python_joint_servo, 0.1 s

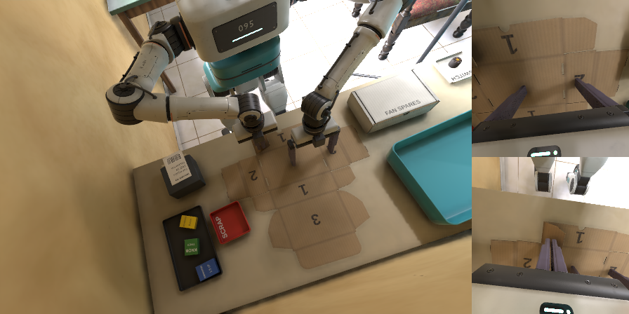R joints 111 28 -114 110 -76 69 -100, 405 -85 42, 0 5 -100, 8 100 5, 5. L joints 113 15 -125 93 103 -58 67, 507 66 16, 17 -1 -98, 6 100 0, 128. Torso joints 294. Base. Camera 753 -166 846, -39 -2 -92, 35 92 -17
right.servo_j([1.929, 0.486, -1.985, 1.912, -1.326, 1.201, -1.742])
right.gripper.move(0.005)
left.servo_j([1.968, 0.254, -2.190, 1.618, 1.802, -1.004, 1.172])
left.gripper.move(0.128)
torso.move(0.294)
base.move(0.000, 0.000, 0.000)

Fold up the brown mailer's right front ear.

right.servo_j([1.888, 0.400, -2.008, 1.866, -1.365, 1.195, -1.698])
right.gripper.move(0.007)
left.servo_j([1.945, 0.243, -2.206, 1.608, 1.785, -0.982, 1.189])
torso.move(0.293)
